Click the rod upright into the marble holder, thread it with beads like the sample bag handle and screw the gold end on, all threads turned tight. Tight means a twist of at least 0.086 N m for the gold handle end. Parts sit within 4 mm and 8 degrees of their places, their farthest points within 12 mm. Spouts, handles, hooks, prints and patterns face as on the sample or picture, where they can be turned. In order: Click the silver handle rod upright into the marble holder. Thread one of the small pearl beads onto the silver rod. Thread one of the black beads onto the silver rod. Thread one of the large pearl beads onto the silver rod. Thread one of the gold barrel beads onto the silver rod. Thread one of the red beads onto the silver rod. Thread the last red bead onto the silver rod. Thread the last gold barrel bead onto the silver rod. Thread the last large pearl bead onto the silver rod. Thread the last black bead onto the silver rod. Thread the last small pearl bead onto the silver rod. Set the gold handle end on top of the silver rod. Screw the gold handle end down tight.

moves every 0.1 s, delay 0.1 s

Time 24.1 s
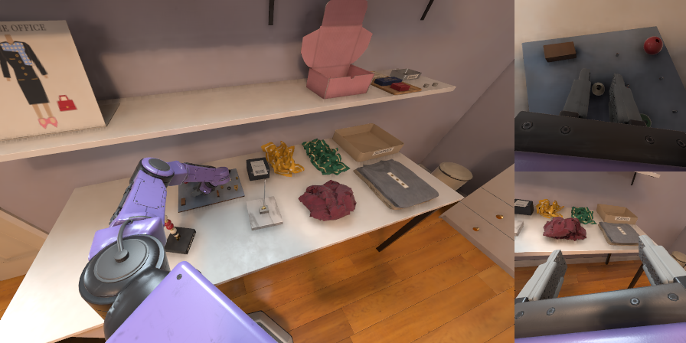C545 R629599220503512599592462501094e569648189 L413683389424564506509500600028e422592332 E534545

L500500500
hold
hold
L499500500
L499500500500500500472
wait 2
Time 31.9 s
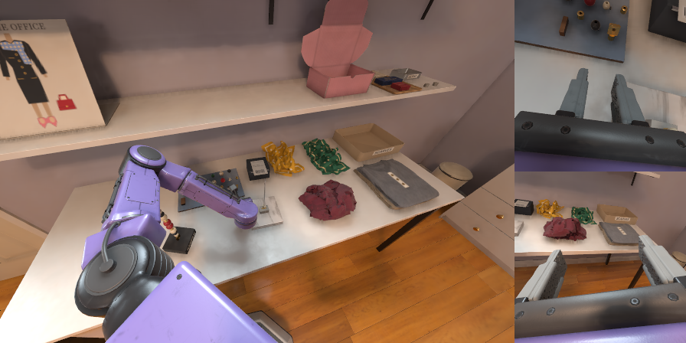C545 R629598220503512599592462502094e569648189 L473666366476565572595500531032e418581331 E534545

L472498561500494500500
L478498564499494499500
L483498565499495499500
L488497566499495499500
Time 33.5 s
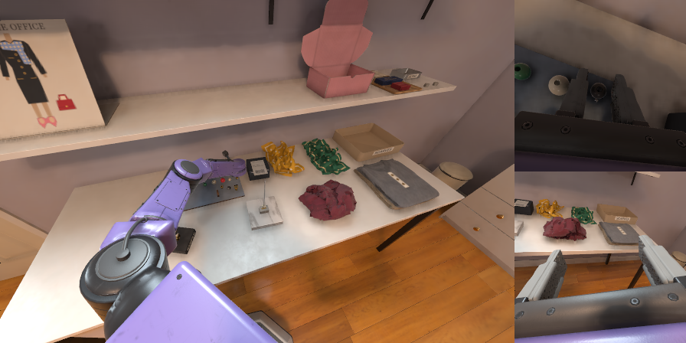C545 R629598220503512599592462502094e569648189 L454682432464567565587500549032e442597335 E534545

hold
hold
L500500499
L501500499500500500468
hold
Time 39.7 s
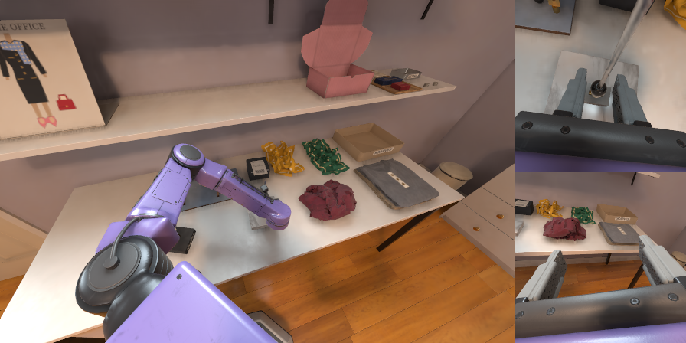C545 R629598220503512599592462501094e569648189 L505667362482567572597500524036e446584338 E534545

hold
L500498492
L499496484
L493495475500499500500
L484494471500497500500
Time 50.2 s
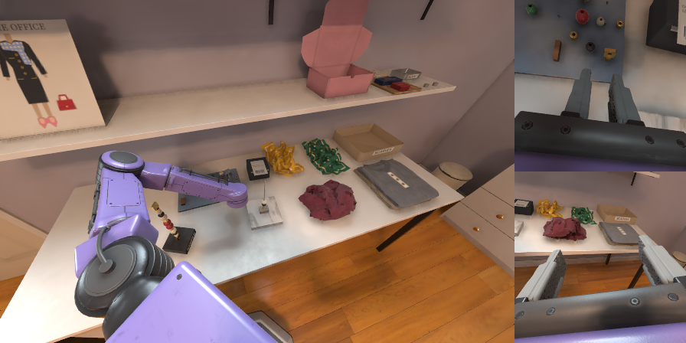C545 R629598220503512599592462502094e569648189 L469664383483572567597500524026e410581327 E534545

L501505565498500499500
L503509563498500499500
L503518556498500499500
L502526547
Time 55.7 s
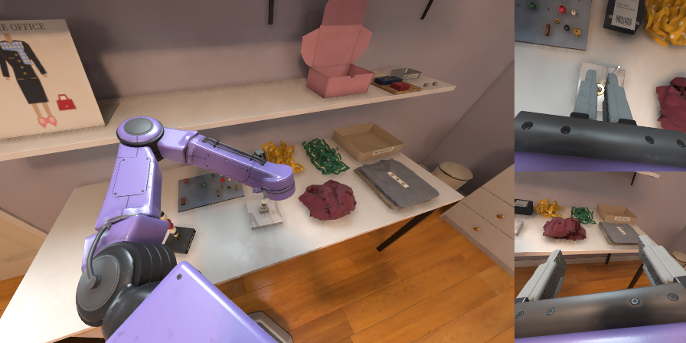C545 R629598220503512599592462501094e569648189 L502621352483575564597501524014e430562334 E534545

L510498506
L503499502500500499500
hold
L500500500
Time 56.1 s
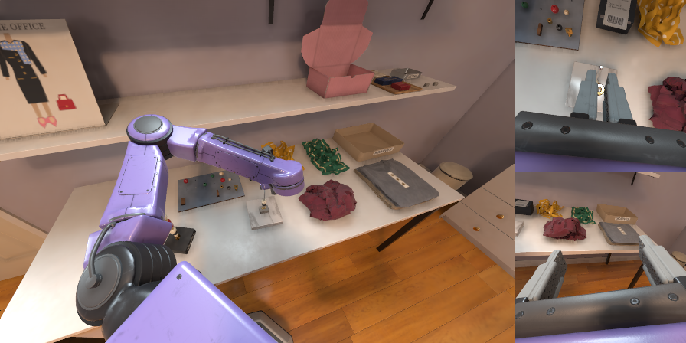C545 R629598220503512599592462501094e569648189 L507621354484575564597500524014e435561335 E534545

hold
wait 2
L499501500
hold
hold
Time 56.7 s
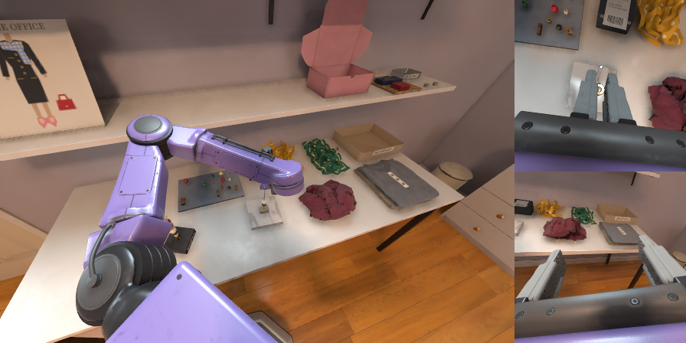C545 R629598220503512599592462501094e569648189 L507621354484575564597500524014e435561335 E534545

L499500500
hold
hold
L498499506
L497499512
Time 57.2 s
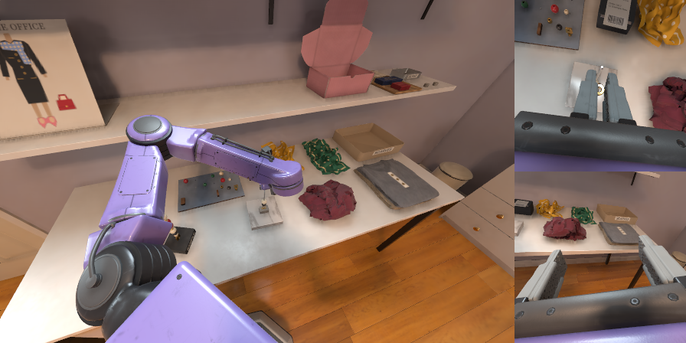C545 R629598220503512599592462501094e569648189 L506621354484575564597500524014e435561335 E534545

L495499520
L495500522
L496502518
L497505510
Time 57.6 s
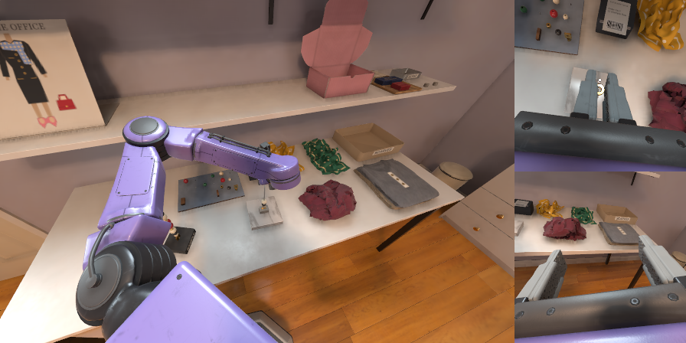C545 R629598220503512599592462502094e569648189 L505621361484576564597500524014e432563335 E534545

L499507504
L500510501
L500517500
L500527500
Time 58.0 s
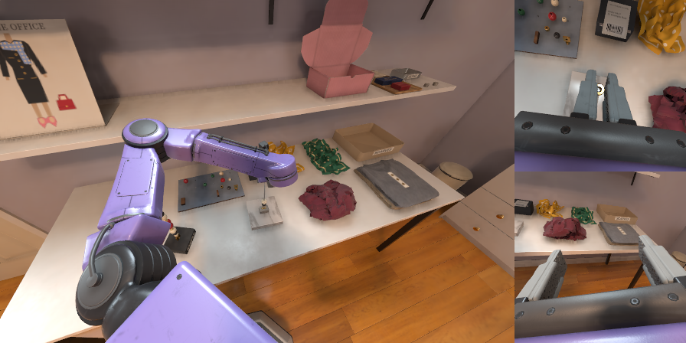C545 R629598220503512599592462501094e569648189 L504623362484575564597500524014e431564335 E534545

L500537500
L500545500
L500549500
L500549500
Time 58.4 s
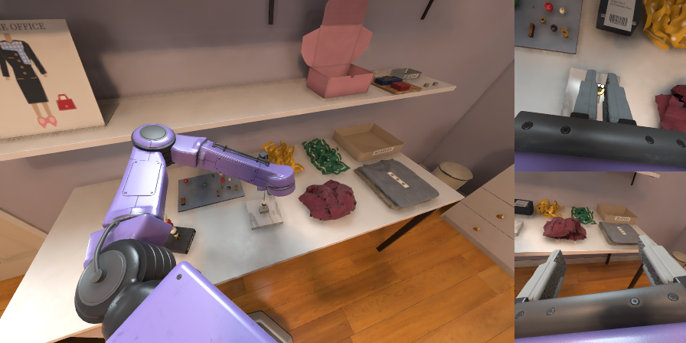C545 R629598220503512599592462501094e569648189 L505635362484575564597500524014e434569336 E534545

L500545499
L499540499
L499530499
L500520500
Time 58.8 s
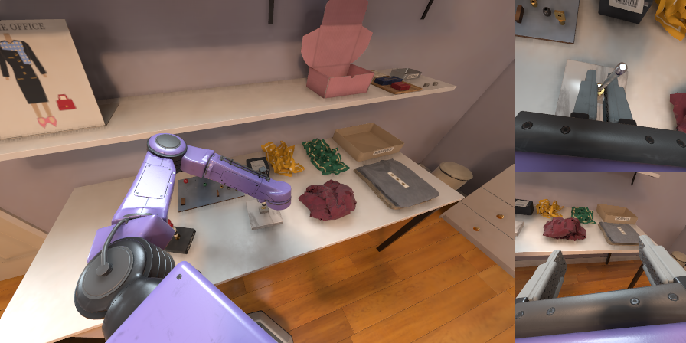C545 R629598220503512599592462501094e569648189 L504651362484575564597500524014e437576337 E534545

L500510500
L500504500500500500517
hold
hold
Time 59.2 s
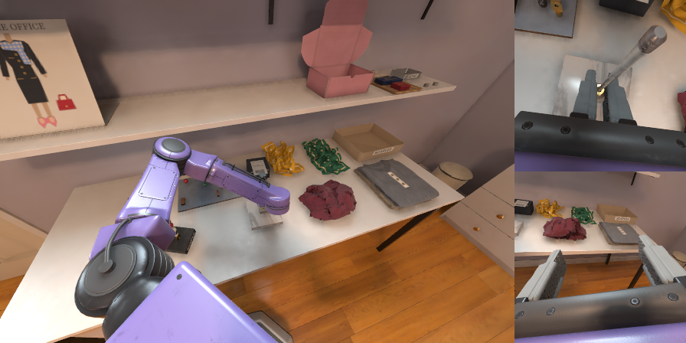C545 R629598220503512599592462501094e569648189 L505656362484575564597500524031e438579337 E534545

hold
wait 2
L500499492
L499499484
L495499475500499500500
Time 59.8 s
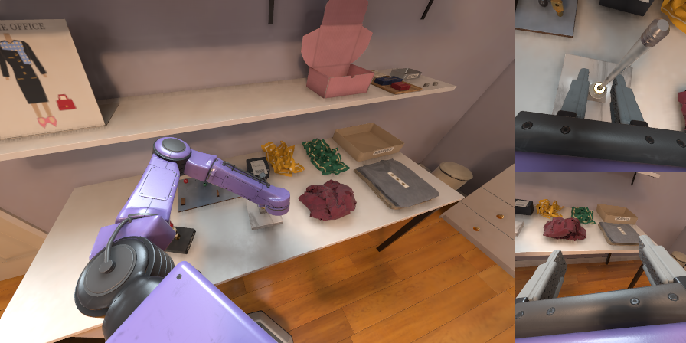C545 R629598220503512599592462501094e569648189 L504656361484575564597500524031e438579337 E534545

L489500472500498500500
L473502481500495500500
L458504495500492500500
L444507510500489500500
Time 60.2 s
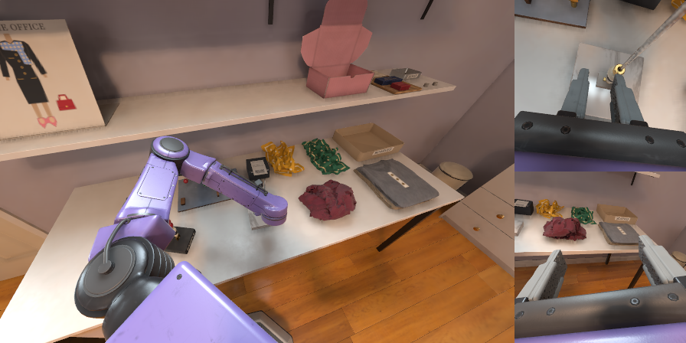C545 R629598220503512599592462501094e569648189 L498656353482575563596500528031e437578337 E534545

L437508519499487500508
L435508524499486500500
L435508526500485500500
L437507528500485500500
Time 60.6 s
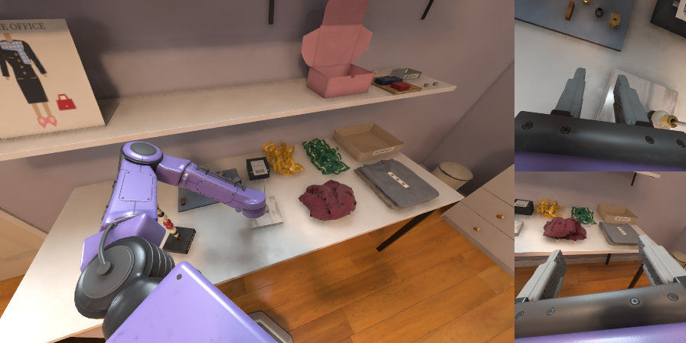C545 R629598220503512599592462502094e569648189 L477659360473576559591500542039e420578332 E534545

L437508530500484500500
L438508532500484500500
L439508534500484500500
L440507535500484500500
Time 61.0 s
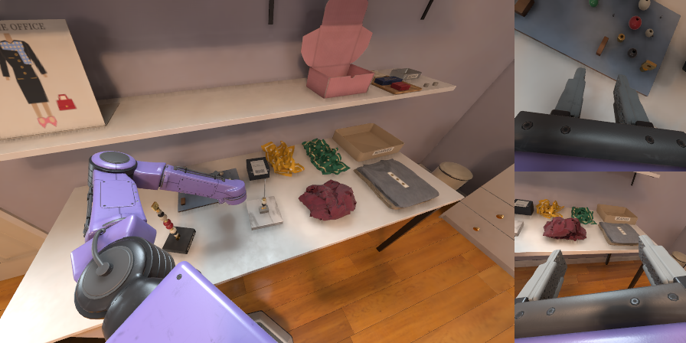C545 R629598220503512599592462502094e569648189 L452662373461576552579500561039e404580323 E534545

L441507536500484500500
L442507537500484500500
L443507537500483500500
L443508538500483500500
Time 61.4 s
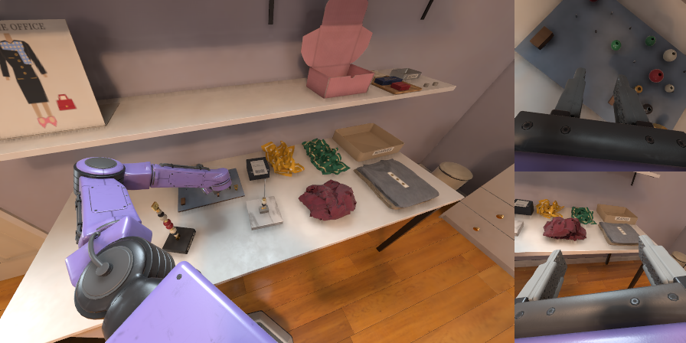C545 R629598220503512599592462502094e569648189 L431665386451576542566500576039e400580320 E534545

L444508538500483500500e508504506
L445507539500484500500e511505509
L445508538500484500500
L448512537500485500500
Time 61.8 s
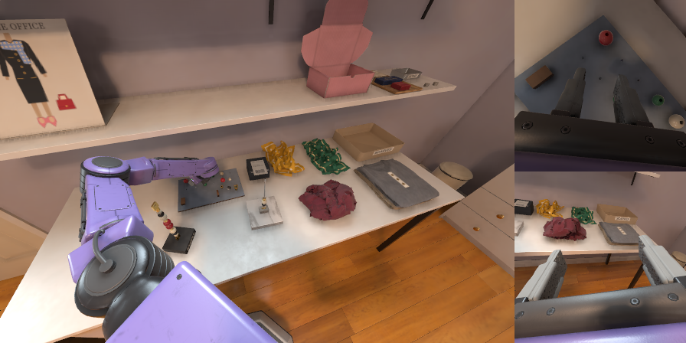C545 R629598220503512599592462501094e569647189 L414668398445577532551500586039e402581321 E534545

L452518533501487500500
L464526525501491500500
L475532516501495500500
L487530508
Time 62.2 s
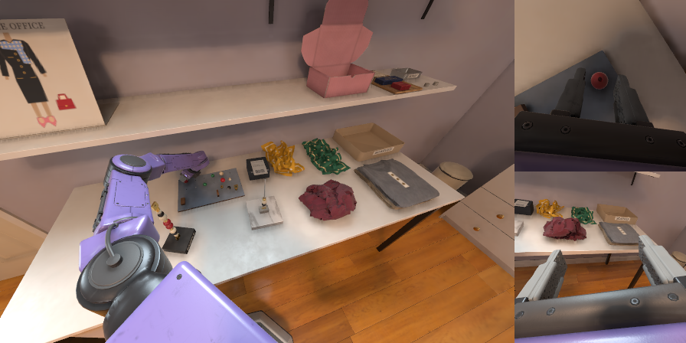C545 R629598220503512599592462502094e570648189 L398675408440577524537500593039e411585327 E534545

L495523503
L500512501500500500500
L501505500
hold
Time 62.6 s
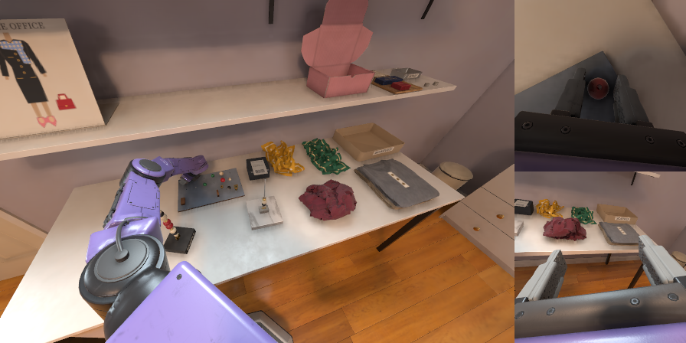C545 R629598220503512599592462502094e570648189 L395682410440577523536500593039e417591330 E534545

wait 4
L501500500
hold
hold
L501499500500500500462
hold
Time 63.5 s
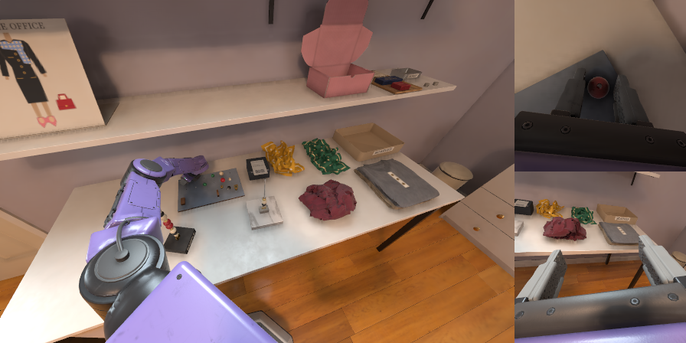C545 R629598220503512599592462501094e570648189 L395682410440577523536500593039e418591330 E534545

hold
L500500500
L500496500
L500489500
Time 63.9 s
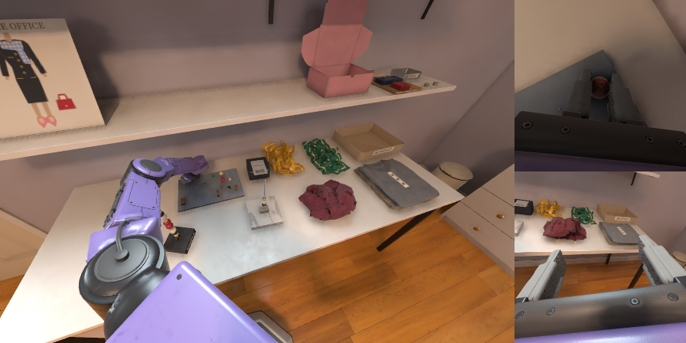C545 R629598220503512599592462501094e570648189 L396682410440577523536500593025e418591330 E534545

L502477499
L505463496500502500500
L515456490500504500500
L529457483500507500500
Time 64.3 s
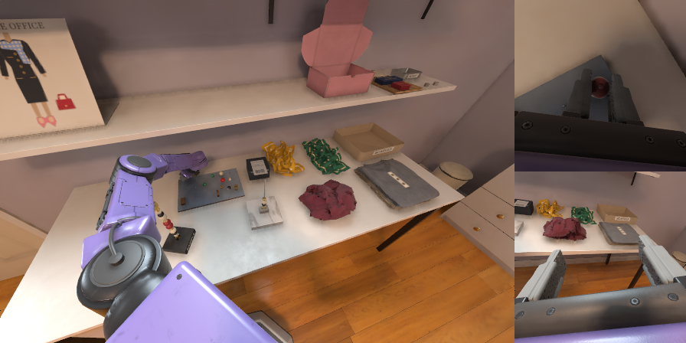C545 R629598220503512599592462502094e569648189 L397673409440577524537500593025e413586328 E534545

L541464476500510500500
L549470472500512501500
L553474470500513501500
L555476469499513500500
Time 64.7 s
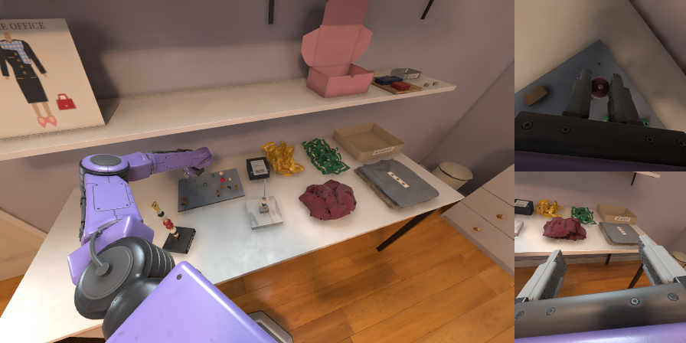C545 R629598220503512599592462501094e570648189 L411660401444576532549499587025e403580322 E534545

L556477468499513500500
L556477468499513500500
L556477468500513500500
L556477469500513500500
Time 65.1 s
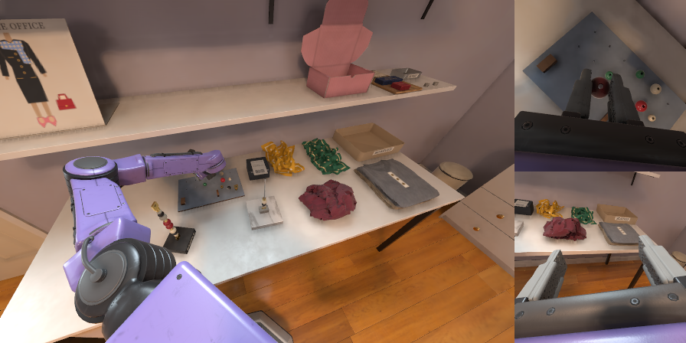C545 R629598220503512599592462501094e570648189 L430652390450577540562500578025e398578318 E534545

L556477468500514500500
L556477468499514500500e508496509
L556476468499514500500e513495512
L556477468499514500500
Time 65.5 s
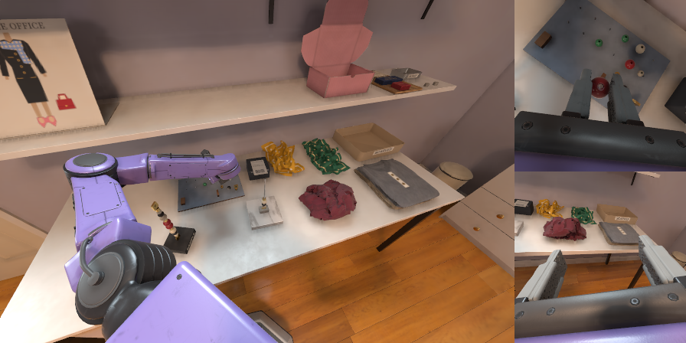C545 R629598220503512599592462501094e570647189 L450643379457576548574500567025e400577319 E534545

L556477468500514500500
L556477468500513500500
L556477468500513500500
L556477468499514500500
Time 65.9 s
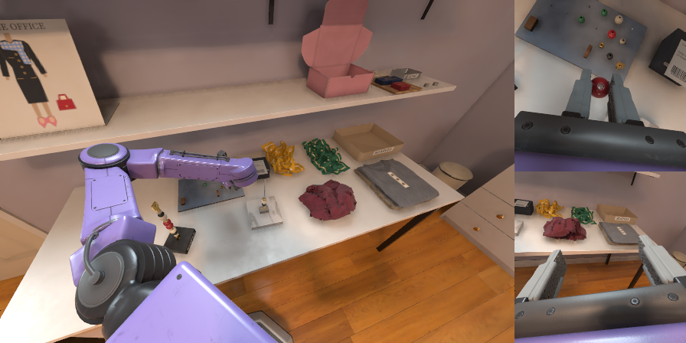C545 R629598220503512599592462501094e569648189 L470635367466576555584500554025e407574325 E534545

L557477468499514500500
L557477468500514500500
L557478472500514500500
L556479478500514500500
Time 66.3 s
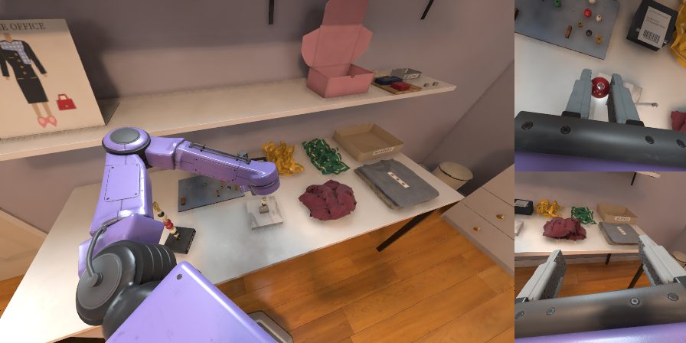C545 R629598220503512599592462501094e569648189 L490627356475576560592500539025e420567331 E534545

L549482487499512500500
L537488496499509500500
L523494502500506500500
L511498503
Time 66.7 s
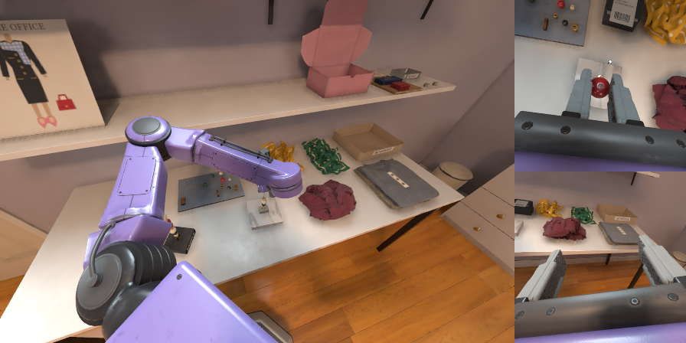C545 R629598220503512599592462501094e569648189 L505621351483577562597501526025e434562335 E534545

hold
hold
hold
L498500507e495505500
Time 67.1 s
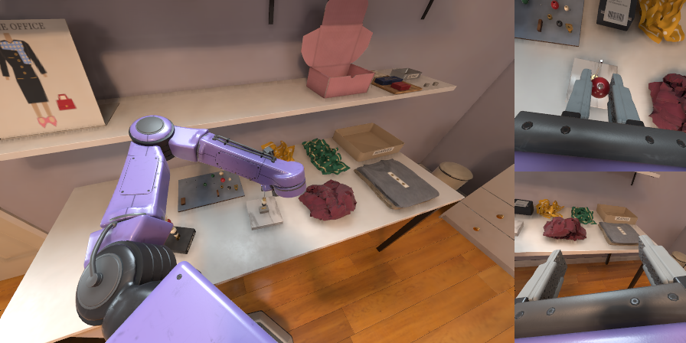C545 R629598220503512599592462501094e569648189 L508621352484576563597500524025e436562335 E534545

L496500515
L493499523
L492499526
L494502521
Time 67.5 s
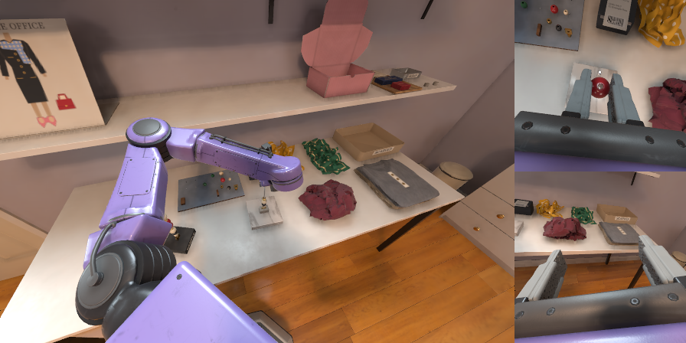C545 R629598220503512599592462502094e570647189 L506620357484576563597500524025e434563335 E534545

L496505513
L499508505
L500512501
L500523500
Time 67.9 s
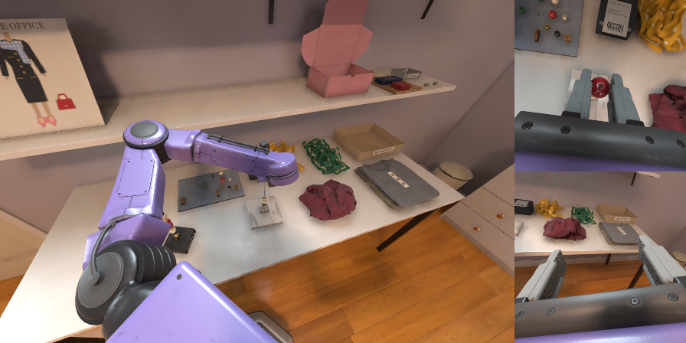C545 R629598220503512599592462501094e570648189 L505622362484576563597500524025e431565335 E534545

L500535500
L500547500
L500552500
L500552500
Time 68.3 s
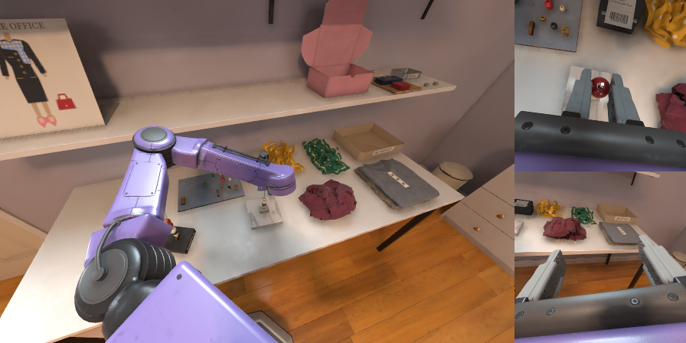C545 R629598220503512599592462501094e570648189 L505635362484576563597501524025e433569336 E534545

L500549499
L500537499
L500525499
L500512500
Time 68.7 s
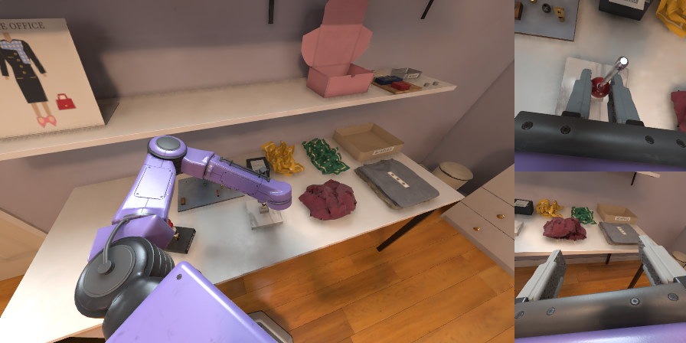C545 R629598220503512599592462502094e570647189 L505651362484576563597500524025e436577337 E534545

L500505500499500500517
hold
hold
hold
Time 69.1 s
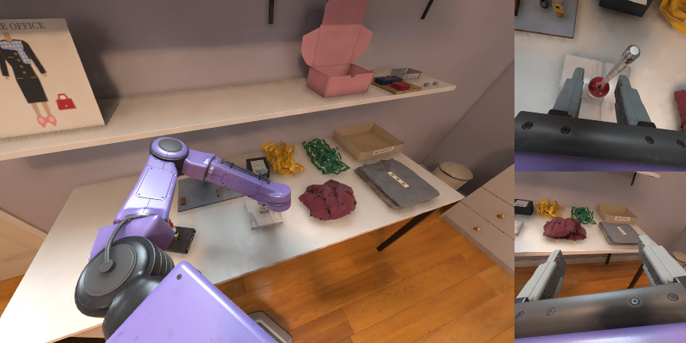C545 R629598220503512599592462501094e570648189 L505653362484577562597501524042e437579337 E534545

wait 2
L500499492
L500499484
L497499471
L492499465501499500500
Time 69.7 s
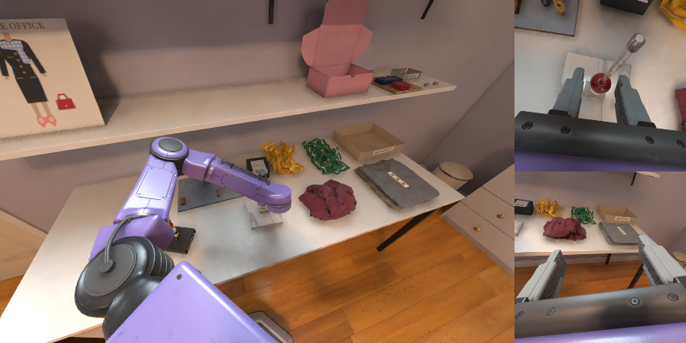C545 R629598220503512599592462501094e570648189 L505653360484577562597501524042e437578337 E534545

L476499469501497500500
L459501480500494500500
L444503495500491500500
L436505506499488500496
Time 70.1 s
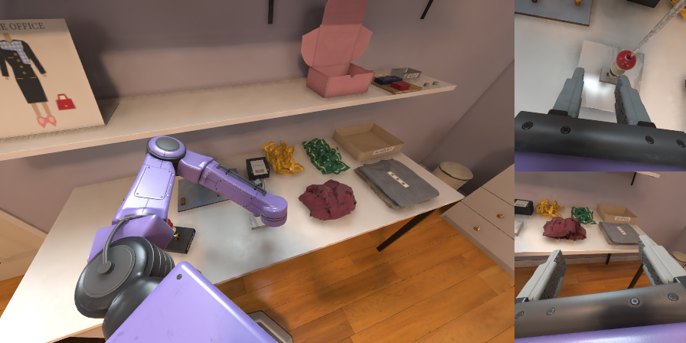C545 R629598220503512599592462501094e569648189 L495653349481576562596500528042e429577336 E534545

L435505519500486500500
L439505529500484500500
L446505539500483500500
L453506547500482501500
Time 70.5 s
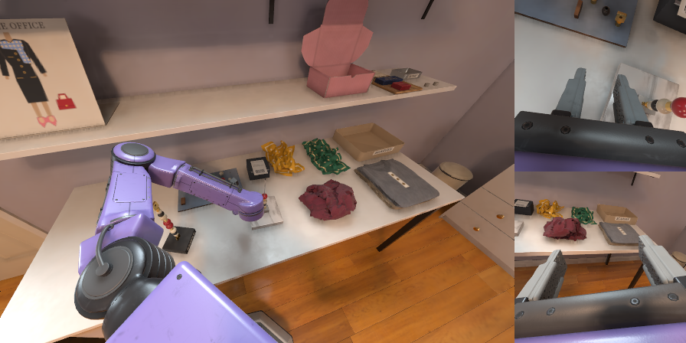C545 R629598220503512599592462502094e570648189 L473655356472577558590500544038e411578328 E534545

L461506554500482501500
L468506559500482500500
Re500499500 L475505562500482500500e513504508
L481505564501482500500
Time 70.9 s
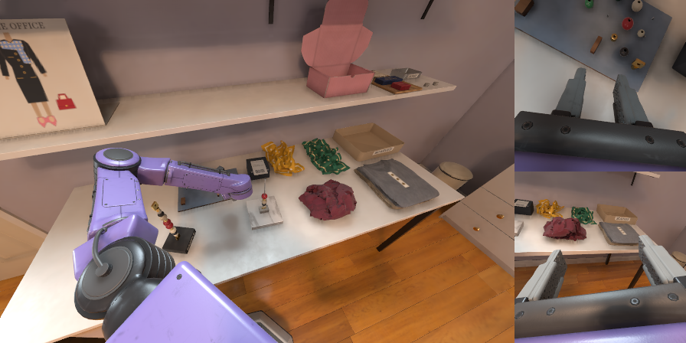C545 R629598220503512599592462502094e570648189 L461657373461577551579500561038e409578326 E534545

L485508562501483500500
L487513560501485500500
L488519553500487500500
L488526546500490500500
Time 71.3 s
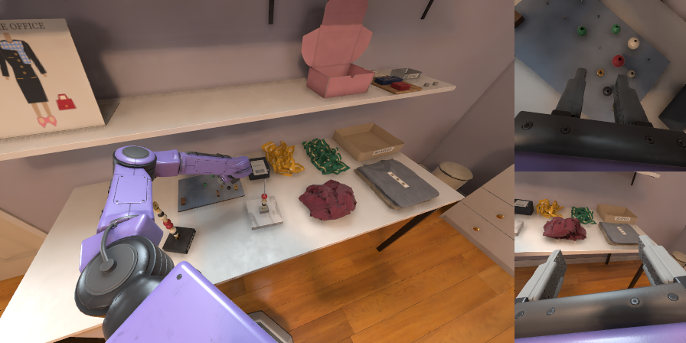C545 R629598220503512599592462501094e569648189 L454660395451576541564500577038e418581331 E534545

L489532536500493499500
L489536527501495499500
L491537517
L493535510501499500500
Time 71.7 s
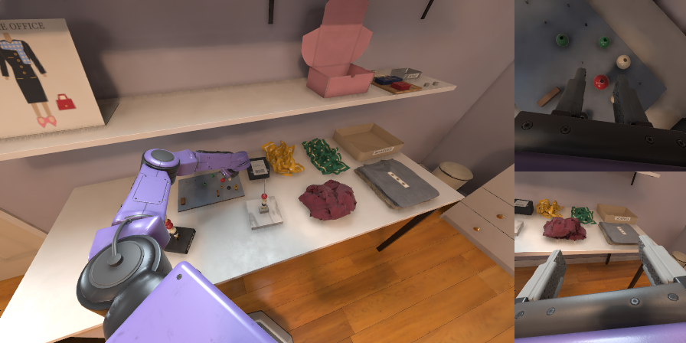C545 R629598220503512599592462501094e569648189 L449670409446577535555501583038e429587335 E534545

L496529505
L499521502
L501512500
L501505500
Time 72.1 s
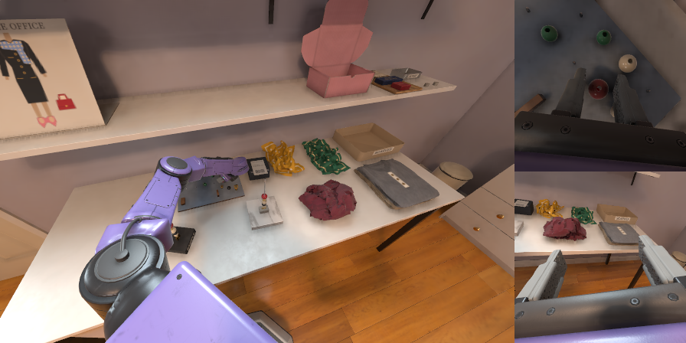C545 R629598220503512599592462502094e569648189 L447681412446576535554500584038e435594335 E534545

hold
hold
L500500500500500500462
hold
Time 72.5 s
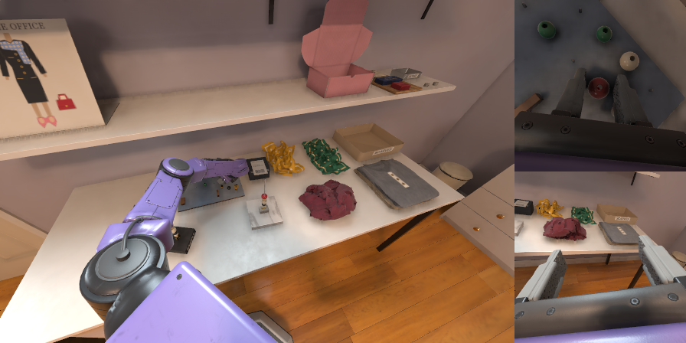C545 R629598220503512599592462501094e569648189 L447682412446576535555500584038e436595335 E534545

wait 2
L500499500
L500493500
L500485499
L502474494500502500500
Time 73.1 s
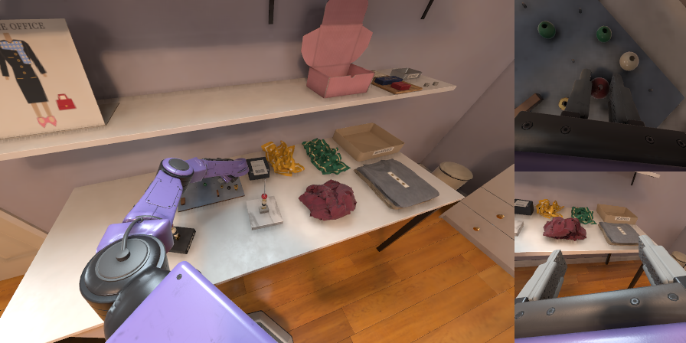C545 R629598220503512599592462501094e569648189 L447682412446576535555500584025e435594335 E534545

L505465487500504500500
L511463474500508500500
L515464463500512500500
L519467454499515500500
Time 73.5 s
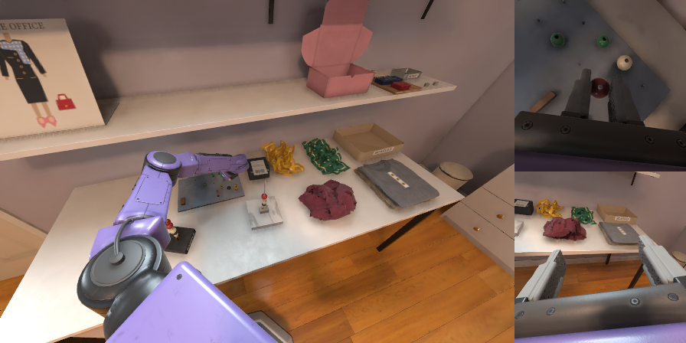C545 R629598220503512599592462502094e569648189 L449671408448576538559499581025e427587334 E534545

L521468451499515500500
L523468451499515501500e470489485
L525468451500515501500
L526467452500515501500
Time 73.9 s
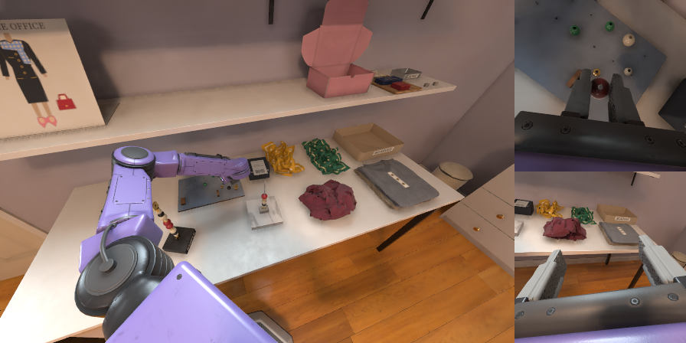C545 R629598220503512599592462501094e570648189 L456659391456577547572500569025e414580330 E534545

L527467453500515500500
L529467454499515500500
L532467456499515500500
L535467458500514500500
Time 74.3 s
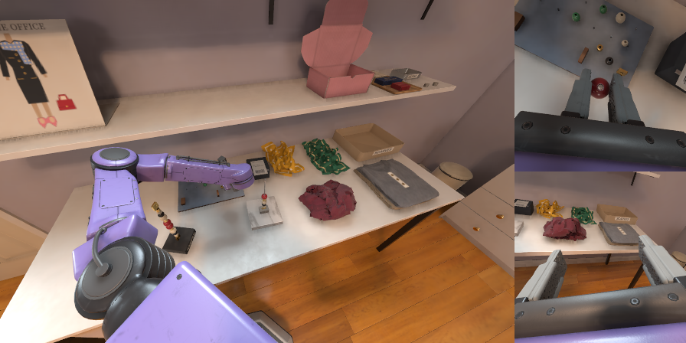C545 R629598220503512599592462501094e569648189 L465648375465576554584499554025e408577326 E534545

L538468460500513501500
L541468463500511501500
L545468467499510501500
L549469473499509500500
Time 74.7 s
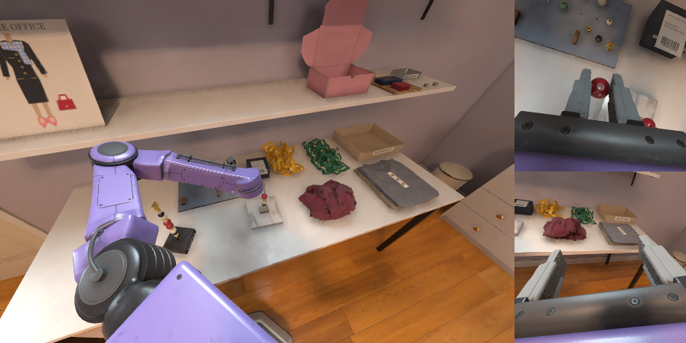C545 R629598220503512599592462501094e569648189 L478636360474576559592500540025e411573328 E534545

L552470478500508500500
L552473485500508500500
L549476492500507500500
L539483499499506500500
